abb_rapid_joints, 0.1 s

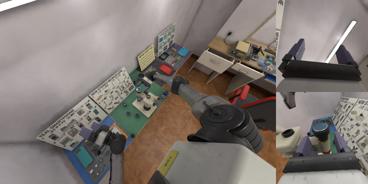R joints 31 40 -47 37 -35 100 -125, 458 -371 250, -2 100 -5, 100 2 0, 68. L joints -1 8 -46 121 96 65 -3, 425 89 458, 94 31 16, -25 28 93, 94. Torso joints 604. Base. Camera 203 -47 971, 31 -34 -89, -74 -68 0
T_ROB_R: MoveAbsJ [30.5,40.1,-46.7,36.9,-35.3,99.6,-125.4], vmax, fine, tool0;
T_ROB_R: g_MoveTo 68.1;
T_ROB_L: MoveAbsJ [-1.2,8.1,-45.7,120.9,96.4,64.9,-2.7], vmax, fine, tool0;
T_ROB_L: g_MoveTo 93.6;
Set_torso [604.2];
Set_base [0.0,0.0,0.0];

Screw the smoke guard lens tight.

T_ROB_R: MoveAbsJ [30.1,40.3,-46.6,38.3,-35.2,98.6,-125.0], vmax, fine, tool0;
Set_base [0.2,0.0,0.0];
